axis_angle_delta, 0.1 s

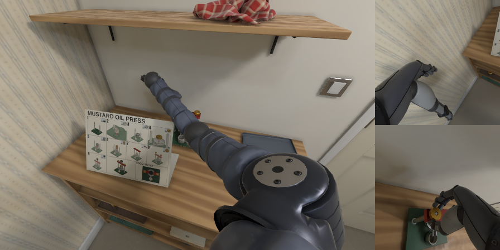R 644 -515 190, 0 0 -100, -1 -100 0, 28, tips 12 23 124, 24 66 125, 6 67 125, -10 42 56, -22 42 51. L 556 253 428, 0 0 -100, -100 0 0, 96, tips 15 12 123, 21 -106 124, 4 -106 125, -13 -107 122, -28 -104 102. Base. Head -47 41. Camera 108 -62 669, 51 -55 -66, -73 -68 0

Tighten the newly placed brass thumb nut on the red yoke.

right position: 0.0 0.0 -0.1; rotation: 0.02 0.02 1.00 17.2; gripper: 3.5; thumb: 0.1 -0.3 0.0; index: 0.0 0.5 0.0; middle: 0.0 0.4 0.0; ring: 0.0 -0.1 0.2; little: 0.1 -0.1 0.0
left position: 0.0 0.0 0.0
base: 0.0 0.0 0.0
head: 0.1 0.0
